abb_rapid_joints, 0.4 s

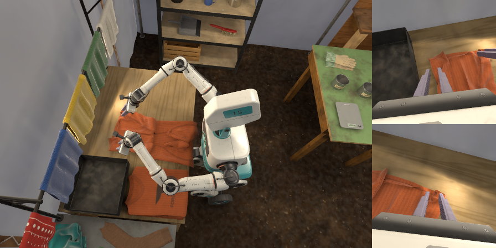R joints -52 143 36 89 -82 44 50, 637 -308 836, 49 -6 -87, -9 -100 2, 32. L joints 87 5 -63 64 -118 86 37, 644 -34 910, 43 -25 -87, -31 -94 11, 25. Torso joints 206. Base. Camera 381 546 2304, -9 -45 -89, -99 10 6
T_ROB_R: MoveAbsJ [-51.9,143.3,35.8,88.8,-81.9,44.2,50.0], vmax, fine, tool0;
T_ROB_R: g_MoveTo 31.7;
T_ROB_L: MoveAbsJ [87.2,4.8,-62.8,64.3,-117.7,85.7,37.1], vmax, fine, tool0;
T_ROB_L: g_MoveTo 25.0;
Set_torso [205.6];
Set_base [0.0,0.0,0.0];

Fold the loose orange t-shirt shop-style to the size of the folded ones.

T_ROB_R: MoveAbsJ [-54.8,142.6,38.2,88.3,-85.8,44.9,53.8], vmax, fine, tool0;
